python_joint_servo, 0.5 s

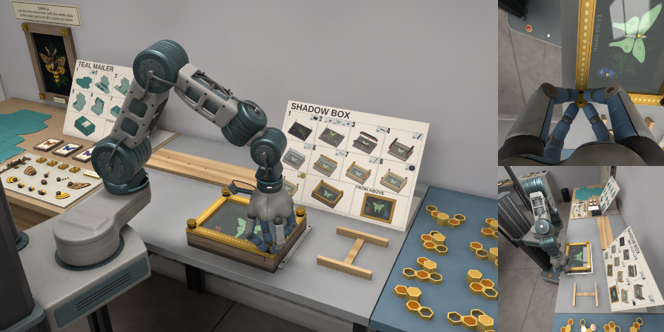R joints -19 82 23 110 0 47 -36, 387 -272 83, 0 0 -100, 90 -45 0, 18, tips 0 -19 156, 19 0 156, 0 19 156, -19 0 156. Torso joints 575. Base. Camera -345 -940 846, 62 62 -48, 69 -72 -4
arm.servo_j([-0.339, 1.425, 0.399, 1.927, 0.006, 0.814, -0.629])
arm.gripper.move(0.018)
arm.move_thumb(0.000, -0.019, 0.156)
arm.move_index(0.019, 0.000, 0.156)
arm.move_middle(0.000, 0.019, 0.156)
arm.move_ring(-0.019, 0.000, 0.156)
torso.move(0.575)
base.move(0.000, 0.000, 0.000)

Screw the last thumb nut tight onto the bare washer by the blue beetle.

arm.servo_j([-0.337, 1.426, 0.398, 1.926, 0.002, 0.819, 0.580])
arm.gripper.move(0.004)
arm.move_thumb(0.000, -0.007, 0.150)
arm.move_index(-0.001, 0.000, 0.145)
arm.move_middle(0.000, -0.001, 0.146)
arm.move_ring(0.001, 0.000, 0.145)
